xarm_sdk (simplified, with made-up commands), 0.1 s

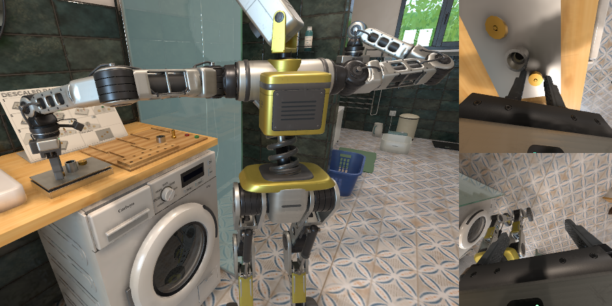R 241 -329 1130, 0 0 -100, 0 -100 0, 110. L -42 709 934, 0 0 -100, -87 -49 0, 35. Base. Camera -744 217 1257, 93 -5 -37, -6 -100 -2
right.set_servo_cartesian([240.9, -329.3, 1129.8, -179.9, -0.1, 0.0])
right.set_gripper_position(850)
left.set_servo_cartesian([-42.4, 709.1, 934.4, 180.0, 0.0, -60.5])
left.set_gripper_position(271)
base.move(0.0, 0.0, 0.0)

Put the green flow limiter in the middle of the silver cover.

left.set_servo_cartesian([-42.4, 709.1, 941.4, 180.0, 0.0, -60.4])
